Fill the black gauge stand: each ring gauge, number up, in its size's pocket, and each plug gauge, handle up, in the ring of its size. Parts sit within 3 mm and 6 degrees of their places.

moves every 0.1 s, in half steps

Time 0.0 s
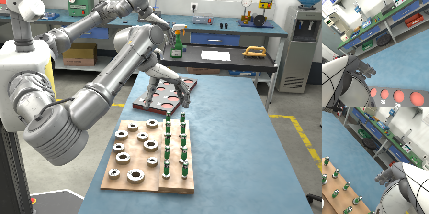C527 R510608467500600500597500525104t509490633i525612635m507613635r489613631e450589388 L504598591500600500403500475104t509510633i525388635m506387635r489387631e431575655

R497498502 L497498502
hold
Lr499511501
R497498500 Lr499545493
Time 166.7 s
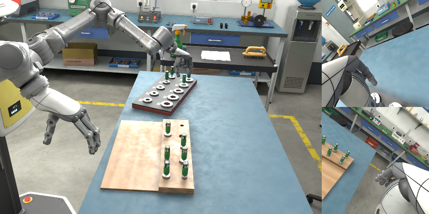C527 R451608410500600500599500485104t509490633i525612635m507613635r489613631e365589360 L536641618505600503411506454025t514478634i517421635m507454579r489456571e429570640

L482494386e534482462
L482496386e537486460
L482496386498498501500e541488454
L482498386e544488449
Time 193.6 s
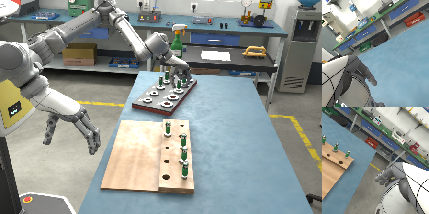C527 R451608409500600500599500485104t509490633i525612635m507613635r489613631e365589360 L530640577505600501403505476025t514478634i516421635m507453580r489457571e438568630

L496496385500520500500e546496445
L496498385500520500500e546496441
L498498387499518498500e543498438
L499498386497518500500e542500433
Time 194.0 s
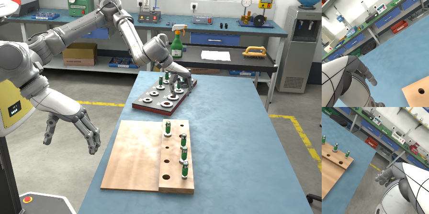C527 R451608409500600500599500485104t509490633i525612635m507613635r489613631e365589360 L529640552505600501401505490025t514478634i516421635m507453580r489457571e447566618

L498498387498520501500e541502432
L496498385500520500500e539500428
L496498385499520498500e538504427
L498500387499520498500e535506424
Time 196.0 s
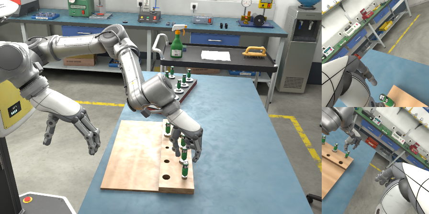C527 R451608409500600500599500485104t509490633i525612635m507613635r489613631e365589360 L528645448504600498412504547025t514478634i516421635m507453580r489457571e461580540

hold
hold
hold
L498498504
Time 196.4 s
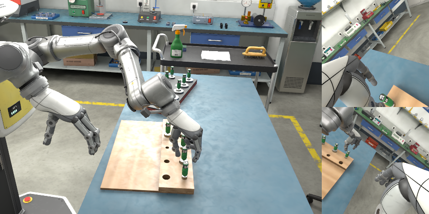C527 R451608409500600500599500485104t509490633i525612635m507613635r489613631e365589360 L528645448504600498412505547025t514478634i516421635m507453580r489457571e461580540

L499498506
L499498506
hold
hold
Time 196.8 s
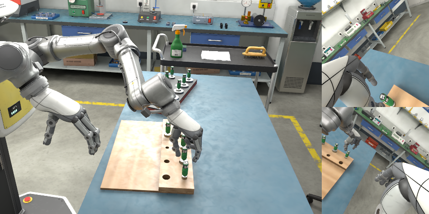C527 R451608409500600500599500485104t509490633i525612635m507613635r489613631e365589360 L528645448504600498412505547025t514478634i516421635m507453580r489457571e462580541

L498512504t500498500i500501500
L498526504t501495500i500505500
L498534504t501495500
L498532504t501495500i500505500
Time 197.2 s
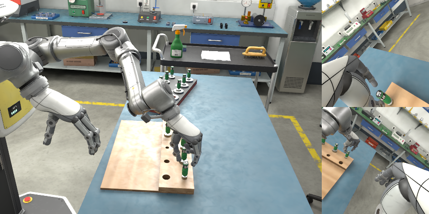C527 R451608409500600500599500485104t509490633i525612635m507613635r489613631e365589360 L528650449504600498412505546018t515474634i516425635m507453580r489457571e462583541

L497532502t501496500i500505500
L497528502t501496500i500505500
L498520501t501496500i500505500
L498514504t501496500i500505500
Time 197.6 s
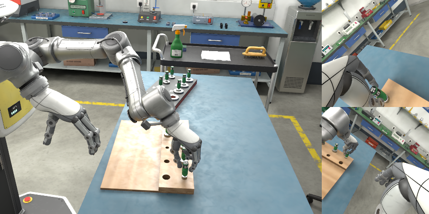C527 R451608409500600500599500485104t509490633i525612635m507613635r489613631e365589360 L528656449504600498412505547011t515469634i517431636m507453580r489457571e463586540

Lt501496500i500505500
Lt501496500i501505500
L498496501t501496500i501505500
Lt500499500i500502500
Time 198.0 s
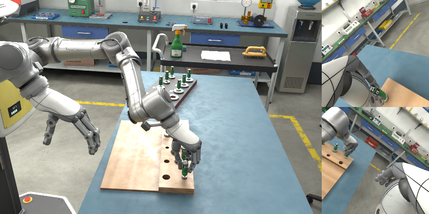C527 R451608409500600500599500485104t509490633i525612635m507613635r489613631e365589360 L528656449504600498412505546006t516466635i517434636m507453580r489457571e463587541

Lt501492498i501509497m500500499r500499499
Lt501484495i502516494m500500496r500500497
Lt502480493i503519492r500500497
Lt502480493m500500497r500500497
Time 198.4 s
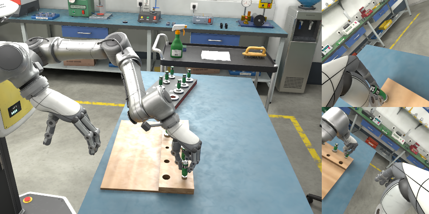C527 R451608409500600500599500485104t509490633i525612635m507613635r489613631e365589360 L528657449504600498412505546004t516464634i517436635m507452577r489457568e463587540

Lt502479493i503519493m500500497r500500497
Lt502480493m500500497r500500497
L497498502t502480493m500500497r500500497
Lt502480493i504520492m500500497r500499497
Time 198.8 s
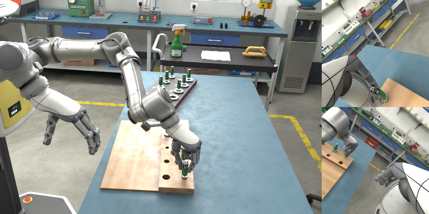C527 R451608409500600500599500485104t509490633i525612635m507613635r489613631e365589360 L528657449504600498412505546004t516464634i517436635m507452573r489456564e463587540

L497494502t502480493m500500497r500499497
L497482502t502480493m500500497
L497466502t502480493m500500497r500499498e494480492
L496450505t502480493m500499497
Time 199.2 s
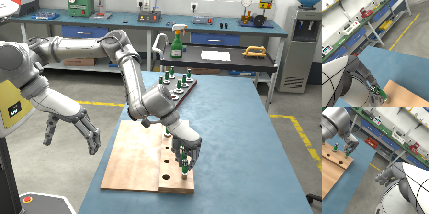C527 R451608409500600500599500485104t509490633i525612635m507613635r489613631e365589360 L528653449504600498412505547004t516464634i519436636m507452569r489455561e463585541

L496440511500496500500t502480493r500499499
L493426528500492500500t502480493r499498499
L490414550500488500500t502480493
L485420576500484500500t502480493e495436564
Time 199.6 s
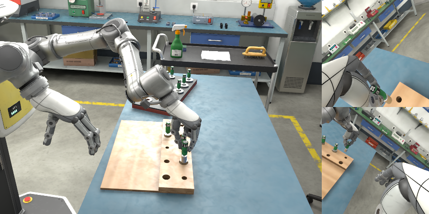C527 R451608409500600500599500485104t509490633i525612635m507613635r489613631e365589360 L527637455505600498409505541004t516464634i519436636m507451568r489453560e462575546

L481436594500484500500e493438578
L478456607500484500500e493450588
L477470612501484502500e491462592
L476480615501482502500e490468593
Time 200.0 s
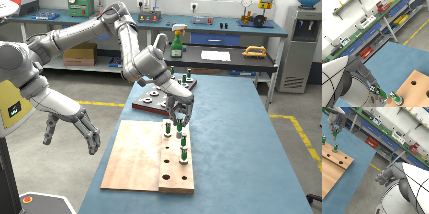C527 R451608409500600500599500485104t509490633i525612635m507613635r489613631e365589360 L523629474506600498405506531004t516464634i519436636m507451568r488453560e460563565

L478488617501482502500e487476590
L476492618501482502500e483482590
L476496618501484502500e479486588
L478498617501484502500e476488588
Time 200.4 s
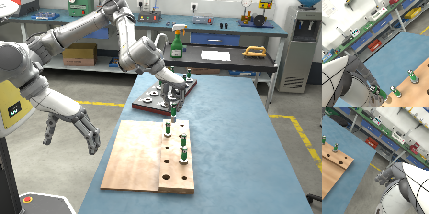C527 R451608409500600500599500485104t509490633i525612635m507613635r489613631e365589360 L518628501506600499402506518004t516464634i519436636m507451568r488453560e456559585

L478500617501482502500e472492586
L476502618501482502500e469496586
L476502618501482502500e465498584
L478500617501484502500e461500582
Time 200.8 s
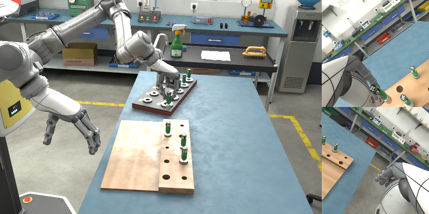C527 R451608409500600500599500485104t509490633i525612635m507613635r489613631e365589360 L514628524506600499400506505004t516464634i519436636m507451568r488453560e450557604

L478502617501484502500e457504580
L476502618501482502500e454506579
L476504618501482502500e450510577
L476506618501482502500t505480493e448512574
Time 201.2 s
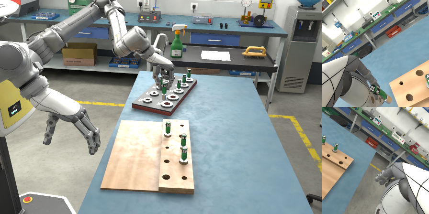C527 R451608409500600500599500485104t509490633i525612635m507613635r489613631e365589360 L510628548506600500400506493004t516464634i519436636m507451568r488453560e440558622

L478506617501484502500e446516571
L478506617501484502500t505480493e443518568
L476510615501482502500t505480493e441522564
L477512612500482500500t505480493e440524560
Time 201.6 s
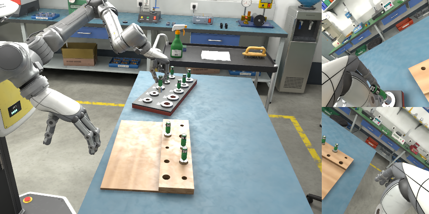C527 R451608409500600500599500485104t509490633i525612635m507613635r489613631e365589360 L505630572505600501402505481004t516464634i519436636m507451568r488453560e427562637

L478516614500482500500t506480493e438524557
L477520612501484502500t506480493
L477526610501484502500t506480493
L478536604500484500500t506480493
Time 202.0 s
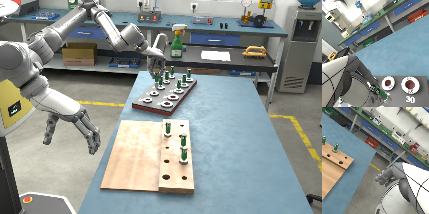C527 R451608410500600500599500485104t509490633i525612635m507613635r489613631e365589360 L501635595505600501405505470004t516464634i519436636m507451568r488453560e413568649

L481544592500486500500t506480493
L486548565502490499500t506480493
L492544536502494499500t507480493
L495526514t507480493
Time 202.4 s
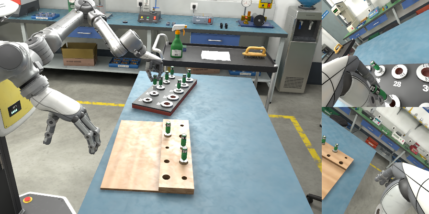C527 R451608410500600500599500485104t509490633i525612635m507613635r489613631e365589360 L499645607505600502407505464004t516464634i519436636m507451568r488453560e406573654

L498508501500498500500t507480493i501519493
Lt507480493
Lt507480493
Lt507480493
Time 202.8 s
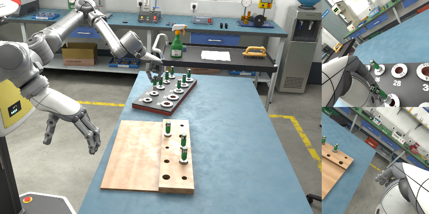C527 R451608410500600500599500485104t509490633i525612635m507613635r489613631e365589360 L499645607505600502407505463004t516463634i517435636m507451568r488453560e407573654

Lt507480493
Lt507480493
L499496498t507480493
Lt507481493
Lt507481493
L497498500t507481493
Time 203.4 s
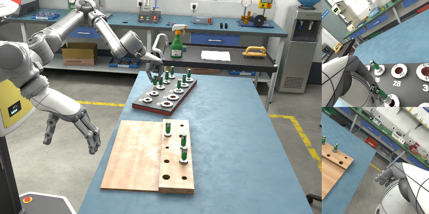C527 R451608410500600500599500485104t509490633i525612635m507613635r489613631e365589360 L499645607505600502407505463004t516463634i517435636m507451568r488453560e407573654

Lt507481493
L497500500t507481493
L494504499500500497500t507481493
L493508498t507481494
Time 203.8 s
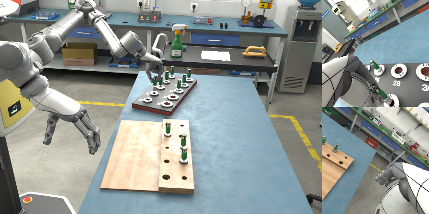C527 R451608410500600500599500485104t509490633i525612635m507613635r489613631e365589360 L499646607505600502407505463004t516463634i517435636m507451568r488453560e407573654

L493510498499500496500t507481494
L494510499t507481494
L496510501t507481493
L497510500t507481493
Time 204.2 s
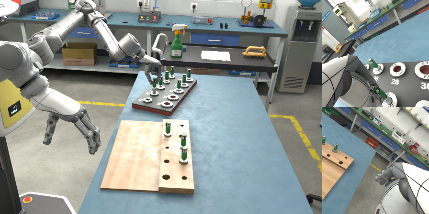C527 R451608410500600500599500485104t509490633i525612635m507613635r489613631e365589360 L498648607507600501407507463004t516463634i517435636m507451568r488453560e406574654

L499510498t507481493i504521492
L497510500t507482494
L497510500t506482493
L498510501t506482494
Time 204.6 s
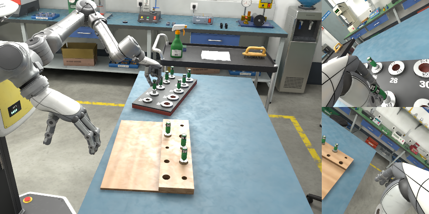C527 R451608410500600500599500485104t509490633i525612635m507613635r489613631e365589360 L498651606507600502407507463003t516463634i518435636m507451568r488453560e407575654

L498512501t506482494
L498512501t506482494
L498514501t507482494e508498497
L498512501t507481494e508498497
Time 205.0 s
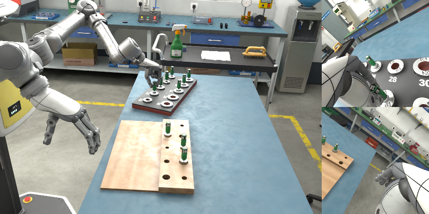C527 R451608410500600500599500485104t509490633i525612635m507613635r489613631e365589360 L499652606507600502407507463004t516463634i518435636m507451568r488453560e408575654

L497508500t507481494e506500498
Lt507481494e504502499
Lt507482494
L498506501t507482494
Lt506483494i502519493
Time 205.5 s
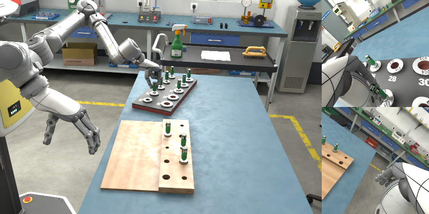C527 R451608409500600500599500485104t509490633i525612635m507613635r489613631e365589360 L499653607508600502407508463003t516463634i518435636m507451568r488453560e408575654

Lt503492498i500509497
L498504501t500501500i501500500
Li501500500
L498502501t500501500i501500500
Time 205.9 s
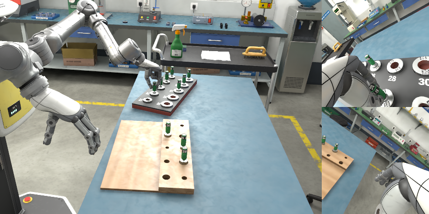C527 R451608409500600500599500485104t509490633i525612635m507613635r489613631e365589360 L499654607507600502407507463006t516465634i518433636m507451568r488453560e408575654

L497488500i500499500
L497472500t500501500i500498500
L497460500t499505499i499494499m500501502r500501502
L497458500502502499500t499509500i499492499m500501506r501503506
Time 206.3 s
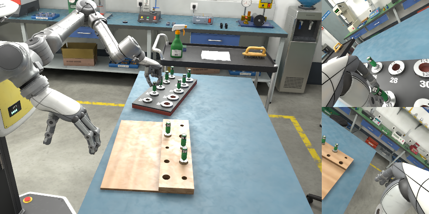C527 R451608410500600500599500485104t509490633i525612635m507613635r489613631e365589360 L499650607507600502407507463009t516467634i518431636m507451568r488453560e407574654

L502462483502504499500t498511500i498491499m500500506r501503507
L508468461500506500500i499493500m500500507r500502507
L516478431500510500500m500500506r500501505e550478470
L519486406500514500500m500501505
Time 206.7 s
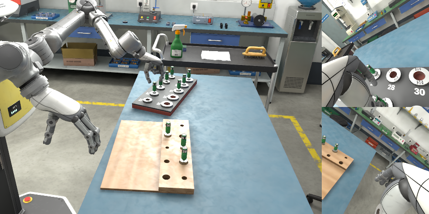C527 R451608410500600500599500485104t509490633i525612635m507613635r489613631e365589360 L500643599508600502406508467024t514477634i517421635m507452577r489457569e411572652

L522492393501516502500r500500502
L523496390501518502500
L524496389500518500500e577482440
L523498390498518501500e573484438
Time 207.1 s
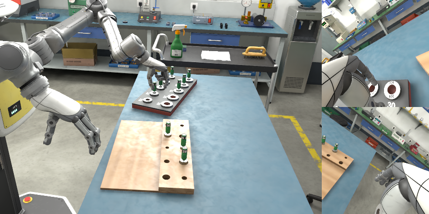C527 R451608409500600500599500485104t509490633i525612635m507613635r489613631e365589360 L505642576507600502402507479024t514478634i517421635m507453580r489457571e426568641

L522498393500518500500e569486436
L522498393499520498500e566488431
L523498390499520498500e563492428
L523498390498518501500
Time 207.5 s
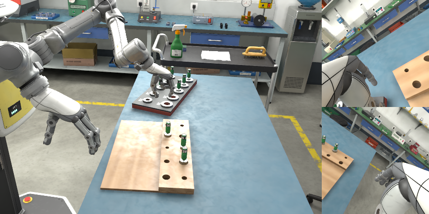C527 R451608409500600500599500485104t509490633i525612635m507613635r489613631e365589360 L510642556507600501401507491024t514478634i517421635m507453580r489457571e440565626

L522500393498518501500
L522498393499518498500
L522498393499518498500e549500418
L522498393500518500500e545500414
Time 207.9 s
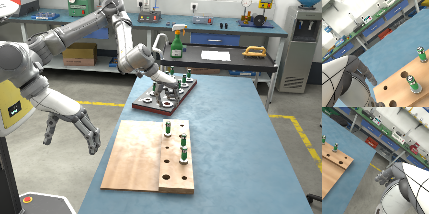C527 R451608409500600500599500485104t509490633i525612635m507613635r489613631e365589360 L515643530506600500400506506024t514478634i517421635m507453580r489457571e451565610

L524498392500520500500e541504414
L522500393499520498500e536510415
L524498392497518500500e532512413
L524500395497518500500e530516413
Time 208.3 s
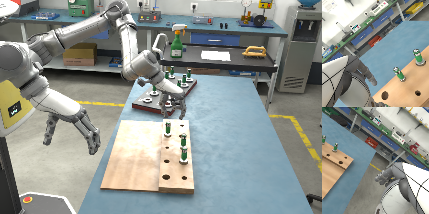C527 R451608409500600500599500485104t509490633i525612635m507613635r489613631e365589360 L520643507505600499402505519024t514478634i517421635m507453580r489457571e458566592

L524500395499518498500e526518411
L524500395499518498500e522522409
L525500396499518498500e518524407
L523502400499518498500
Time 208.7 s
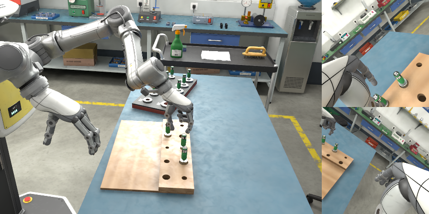C527 R451608409500600500599500485104t509490633i525612635m507613635r489613631e365589360 L525643484504600499405504532024t514478634i517421635m507453580r489457571e462569572

L519504416499514498500
L514506439499508498500
L509502468
L503500490
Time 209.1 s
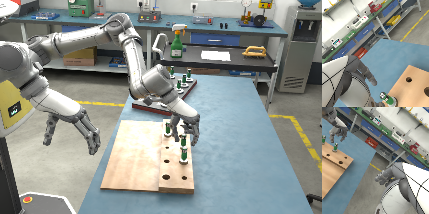C527 R451608409500600500599500485104t509490633i525612635m507613635r489613631e365589360 L528645470504600499408504538024t514478634i517421635m507453580r489457571e464573560

hold
L498498504
hold
hold
hold
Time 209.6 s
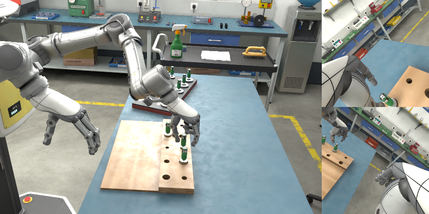C527 R451608409500600500599500485104t509490633i525612635m507613635r489613631e365589360 L528645470505600498408505538024t514478634i517421635m507453580r489457571e464574560

L498498504
hold
L498498504
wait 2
L497512502t500498500i499502500
